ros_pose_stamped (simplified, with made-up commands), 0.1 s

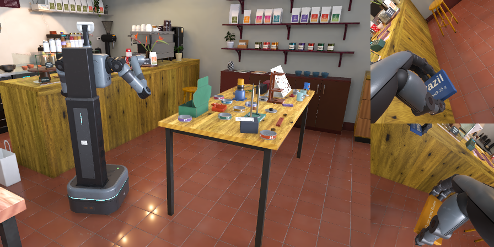R 454 -213 190, 0 0 -100, 70 72 0, 80, tips 17 -4 124, 28 92 125, 6 93 125, -17 93 122. L 545 174 167, 1 1 -100, -97 24 -1, 51, tips 17 -13 124, 27 -80 125, 6 -80 124, -16 -80 121. Base. Camera -1971 -972 615, 94 11 -32, 12 -99 0
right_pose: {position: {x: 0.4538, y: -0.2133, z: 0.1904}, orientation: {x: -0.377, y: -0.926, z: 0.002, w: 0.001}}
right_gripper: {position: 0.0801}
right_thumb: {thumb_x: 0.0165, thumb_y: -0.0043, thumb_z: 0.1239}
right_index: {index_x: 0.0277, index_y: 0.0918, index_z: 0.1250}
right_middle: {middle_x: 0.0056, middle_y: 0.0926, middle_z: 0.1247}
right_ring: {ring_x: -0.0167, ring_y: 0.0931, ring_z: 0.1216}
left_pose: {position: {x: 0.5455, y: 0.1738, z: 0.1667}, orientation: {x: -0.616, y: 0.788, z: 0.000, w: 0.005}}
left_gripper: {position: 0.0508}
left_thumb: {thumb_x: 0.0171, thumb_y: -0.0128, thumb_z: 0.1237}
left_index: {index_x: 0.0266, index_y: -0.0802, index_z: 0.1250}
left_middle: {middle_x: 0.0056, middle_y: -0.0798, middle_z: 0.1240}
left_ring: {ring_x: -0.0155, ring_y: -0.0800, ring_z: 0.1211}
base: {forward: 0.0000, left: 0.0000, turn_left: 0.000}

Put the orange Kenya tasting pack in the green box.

right_pose: {position: {x: 0.4533, y: -0.2138, z: 0.1906}, orientation: {x: -0.377, y: -0.926, z: 0.002, w: 0.001}}
right_gripper: {position: 0.0651}
right_thumb: {thumb_x: 0.0174, thumb_y: 0.0073, thumb_z: 0.1257}
right_index: {index_x: 0.0287, index_y: 0.0847, index_z: 0.1251}
right_middle: {middle_x: 0.0056, middle_y: 0.0890, middle_z: 0.1246}
right_ring: {ring_x: -0.0177, ring_y: 0.0921, ring_z: 0.1216}
left_pose: {position: {x: 0.5450, y: 0.1728, z: 0.1671}, orientation: {x: -0.616, y: 0.788, z: 0.000, w: 0.006}}
left_gripper: {position: 0.0360}
left_thumb: {thumb_x: 0.0178, thumb_y: -0.0259, thumb_z: 0.1226}
left_index: {index_x: 0.0276, index_y: -0.0739, index_z: 0.1248}
left_middle: {middle_x: 0.0056, middle_y: -0.0747, middle_z: 0.1234}
left_ring: {ring_x: -0.0175, ring_y: -0.0785, ring_z: 0.1208}
base: {forward: 0.0631, left: -0.0038, turn_left: -0.130}
